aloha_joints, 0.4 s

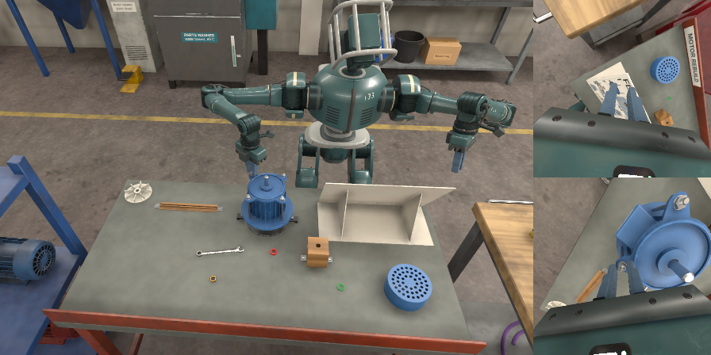R joints 108 84 -97 123 -82 98 -102, 343 -360 966, 0 0 -100, 62 79 0, 19. L joints 99 65 -65 115 93 -111 -80, 416 311 1087, 26 6 -96, 76 -63 17, 19. Torso joints 338. Base. Camera 1276 -222 1839, -72 -6 -69, -8 100 -1
[1.724, 1.135, -1.142, 2.000, 1.620, -1.935, -1.396, 0.17, 1.886, 1.459, -1.686, 2.146, -1.432, 1.716, -1.779, 0.17, 0.338, 0.000, 0.000, 0.000]

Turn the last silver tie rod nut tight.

[1.725, 1.136, -1.143, 2.000, 1.620, -1.934, -1.397, 0.17, 1.885, 1.460, -1.685, 2.146, -1.431, 1.716, -2.348, 0.14, 0.338, 0.000, 0.000, 0.000]
